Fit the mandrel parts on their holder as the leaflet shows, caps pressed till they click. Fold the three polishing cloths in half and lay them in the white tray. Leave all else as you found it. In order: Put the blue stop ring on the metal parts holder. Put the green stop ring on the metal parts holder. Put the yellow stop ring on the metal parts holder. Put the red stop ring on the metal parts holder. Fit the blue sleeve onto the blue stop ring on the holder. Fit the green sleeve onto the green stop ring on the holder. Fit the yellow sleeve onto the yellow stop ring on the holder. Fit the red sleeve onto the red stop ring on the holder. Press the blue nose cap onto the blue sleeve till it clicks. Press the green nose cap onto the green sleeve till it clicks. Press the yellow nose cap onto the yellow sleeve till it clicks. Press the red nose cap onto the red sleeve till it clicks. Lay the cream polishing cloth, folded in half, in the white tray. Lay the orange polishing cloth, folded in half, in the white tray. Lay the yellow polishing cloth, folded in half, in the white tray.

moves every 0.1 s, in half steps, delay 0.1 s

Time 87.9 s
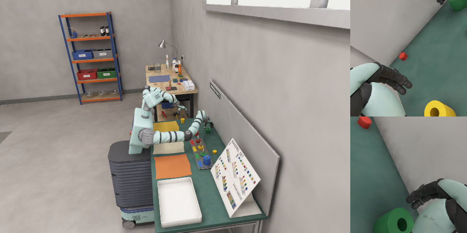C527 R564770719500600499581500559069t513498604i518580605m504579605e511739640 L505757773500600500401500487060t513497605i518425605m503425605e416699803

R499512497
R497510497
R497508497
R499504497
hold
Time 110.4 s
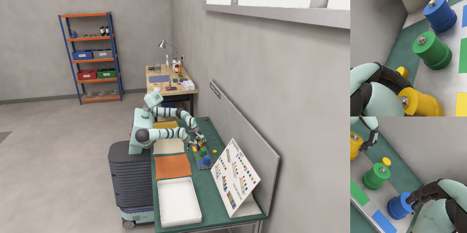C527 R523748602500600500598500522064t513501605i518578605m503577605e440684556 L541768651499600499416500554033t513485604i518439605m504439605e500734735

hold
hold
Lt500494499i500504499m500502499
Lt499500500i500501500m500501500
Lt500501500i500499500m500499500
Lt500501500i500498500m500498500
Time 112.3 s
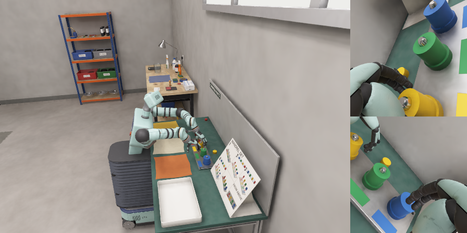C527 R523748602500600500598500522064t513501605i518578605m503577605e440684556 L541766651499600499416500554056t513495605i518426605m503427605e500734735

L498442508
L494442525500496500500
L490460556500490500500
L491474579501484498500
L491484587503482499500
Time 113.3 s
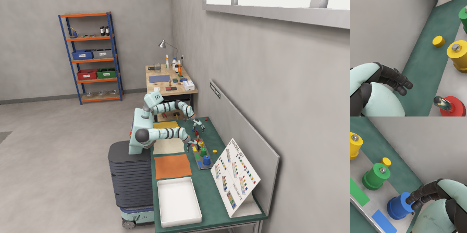C527 R523748602500600501598500522064t513501605i518578605m503577605e440685556 L538753683501600500406501535056t513495605i518426605m503427605e495725760

L490506589500486500500
L489518587500486500500
L491532581502488501500
L494546559501492503500
L496556530
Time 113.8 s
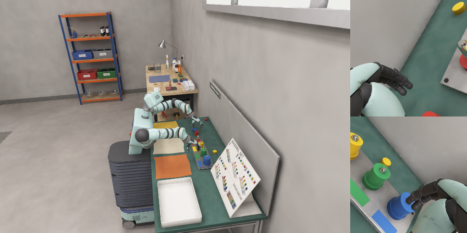C527 R523748602500600501598499522064t513501605i518578605m503577605e440685556 L537759706501600500403501523056t513495605i518426605m503427605e485727778

L497552510500498500500
L497540501
L497528501
L497520501
L497514501
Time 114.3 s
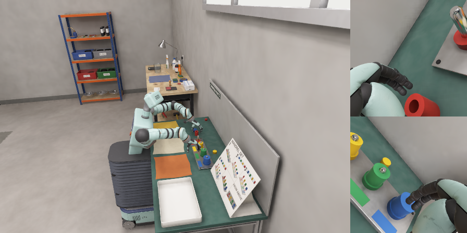C527 R523748602500600500598500522064t513501605i518578605m503577605e440685556 L537771708500600500402500522056t513495605i518426605m503427605e482735782

L497510501
L498506499
L498504499
hold
hold
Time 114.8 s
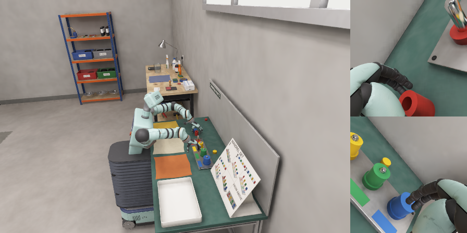C527 R523748602500600500598500522064t513501605i518578605m503577605e440685556 L537774708500600500402500522056t513495605i518426605m503427605e482737781

hold
Lt500495500i500505500m500505500
hold
Lt500495500i500505500m500505500
Lt499495500i500505500m500505500
Li500505500m500505500
Lt500496500i500505500m500505500
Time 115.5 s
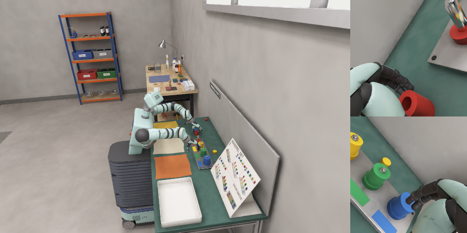C527 R523748602500600500598500522064t513501605i518578605m503577605e440685556 L537774708500600500402500522045t513490605i518432605m503432605e482737781

Lt500496500i500505500m500505500
Lt500496500i500505500m500504500
Lt500496500i500505500m500504500
Lt500496500i500505500m500504500
Lt500495500i500505500m500504500
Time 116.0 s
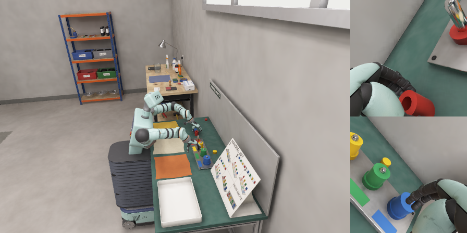C527 R523748602500600500598500522064t513501605i518578605m503577605e440685556 L537774708500600500402500522032t513484605i518440605m504439605e482737781

Lt500500499i500501500m500504500
Lt500493499i500504499m500501500
Lt501486497i499509498m500503499
Lt502479495i499512496m500505498
hold
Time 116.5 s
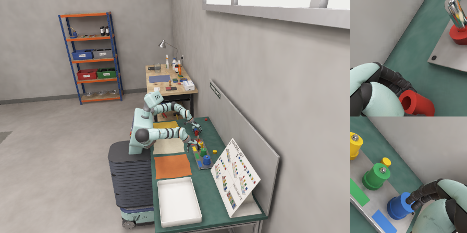C527 R523748602500600500598500522064t513501605i518578605m503577605e440685556 L536774708500600500402500522027t513482604i518443605m503442605e482737781

Lt501480495i499513496m500507498
hold
hold
hold
L497484501
L497470501
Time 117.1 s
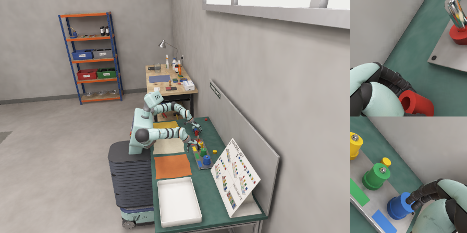C527 R523748602500600500598500522064t513501605i518578605m503577605e440685556 L536774708500600500402500522026t513482604i517443605m503442605e482737781

L497456501
L497444501
L499432497
L499426491
L499434472500504500500
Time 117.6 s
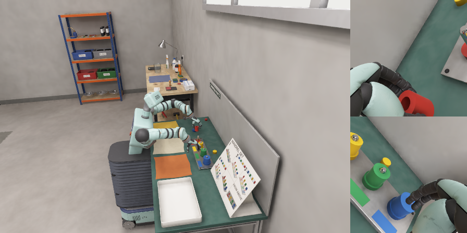C527 R523748602500600500598500522064t513501605i518578605m503577605e440685556 L537760708500600500402500522026t512481604i517443605m503442605e483730781

L499448451500508500500
L501470437500512500500
L502488429500514500500
L501496427500514500500
L500500429500512500500
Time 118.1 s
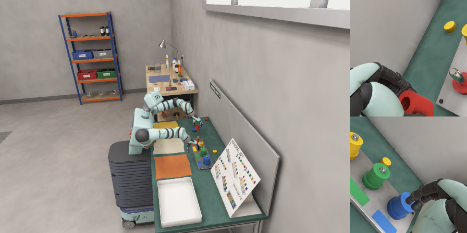C527 R523748602500600500598500522064t513501605i518578605m503577605e440685556 L537751692500600500405500531026t512481604i517443605m503442605e490723771

L498500434498512499500
L499500445499510497500
L498498460501508498500
L499498472
L498498487498502499500
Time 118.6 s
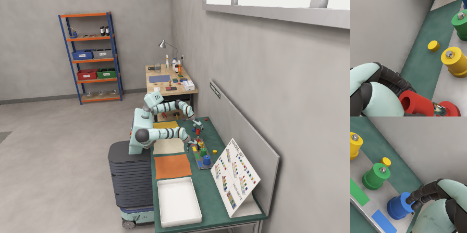C527 R523748602500600500598500522064t513501605i518578605m503577605e440685556 L537752677500600501408499540026t512481604i517443605m503442605e496723757

hold
hold
hold
L497500501501500498500
L498506499
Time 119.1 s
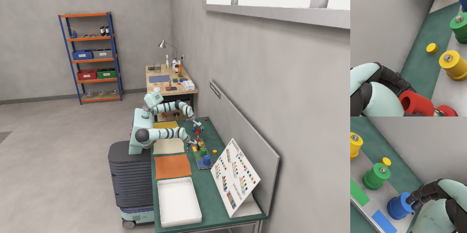C527 R523748602500600500598500522064t513501605i518578605m503577605e440685556 L537752676500600500408500540026t512481604i517443605m503442605e497723756

L498508499503500499500
L497508501503502499500e502516494
L497506501501502498500
L497506501501500498500
L497508501
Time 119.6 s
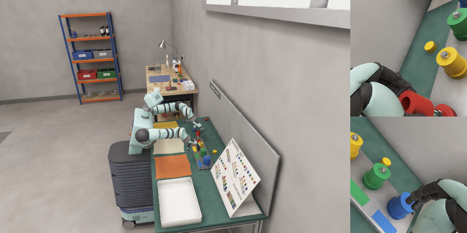C527 R523748602500600500598500522064t513501605i518578605m503577605e440685556 L538755676502600502409501541026t512481604i517443605m503442605e497726755

L497508501
L497508501t500481495m501508497
L497508501
L497508501
L497506501
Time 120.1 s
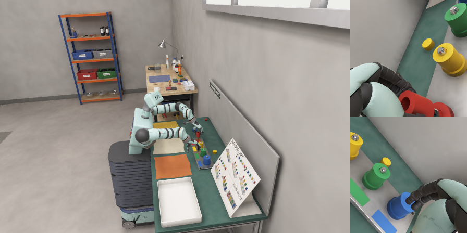C527 R523748602500600500598500522064t513501605i518578605m503577605e440685556 L538758675502600502409501541026t512482604i517443605m503442605e497728755

L497506501
L497508501
L497508501
L499508504
L499508504
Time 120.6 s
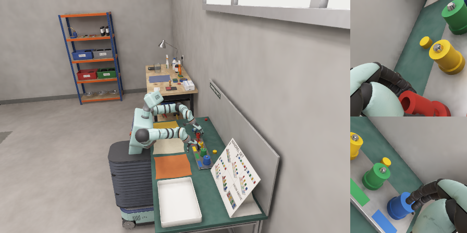C527 R523748602500600500598500522064t513501605i518578605m503577605e440685556 L537761675502600502409501541026t512482604i517443605m503442605e497729756

L497508501
L497508501
L499508502
L499508502
L497508501
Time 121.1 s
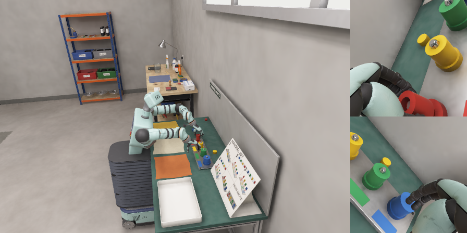C527 R523748602500600500598500522064t513501605i518578605m503577605e440685556 L538764675502600502409501541026t512482604i517443605m503442605e496731756

L497508503t502480495i500511497m500507497
L499506502
L499506502
L497506501
L497504501
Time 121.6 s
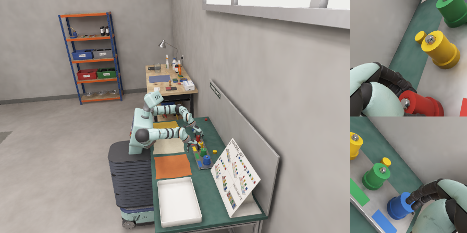C527 R523748602500600500598500522064t513501605i518578605m503577605e440685556 L538767675502600502409501541026t512482605i518443605m503442605e496733756

hold
hold
hold
Rt500499500i500501500m500501500 Lt501490498i500506499m500504499
Lt500501500i500501500m500501500
Li500499500m500499500
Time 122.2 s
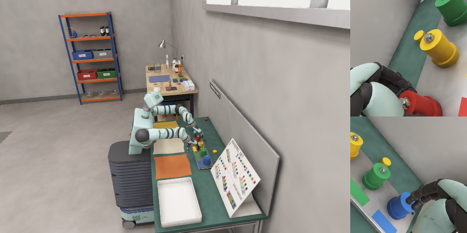C527 R523748602500600500598500522065t513501605i518578605m503578605e440685556 L538768675502600502409501541027t512482605i518443605m503442605e496734756

Lt500501500i500498500m500498500
Lt500501500i500497500m500497500
Lt500502500i500497500m500497500
Lt500508500i500491500m500492500
Lt500507500i500491500m500491500
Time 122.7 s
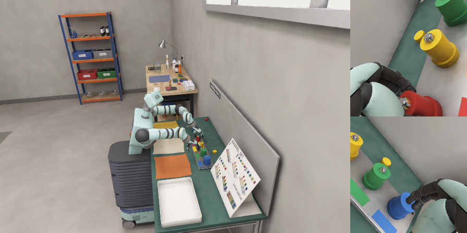C527 R523748602500600500598500522066t513500605i518578605m503578605e440685556 L538768675502600502409501541034t512485605i518439605m503439605e496734756

hold
Lt501502500
Lm501499500
hold
Li499499500
hold
L497488501t500499500
